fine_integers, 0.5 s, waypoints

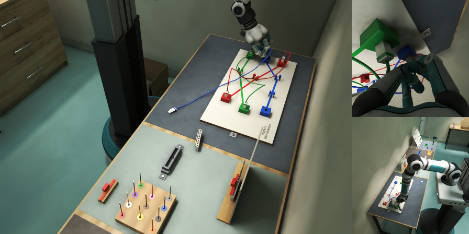R 612 98 834, 61 -11 -79, 78 -11 62, 19, tips 0 29 98, 13 3 143, 6 -10 116, -5 -11 115, -13 3 143. Base. Camera 511 -1080 1582, -19 65 -73, 96 28 -1
61165,9759,83402,19432,16781,5620,1949,0,2905,9783,1296,315,14261,646,-1026,11560,-451,-1118,11484,-1305,301,14281,0,0,0

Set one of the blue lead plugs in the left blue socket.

61165,9759,83202,19378,16752,5746,2376,0,2826,10039,2768,-353,14089,-850,-1209,10078,997,-1376,9830,-2770,-363,14106,3,4,-1
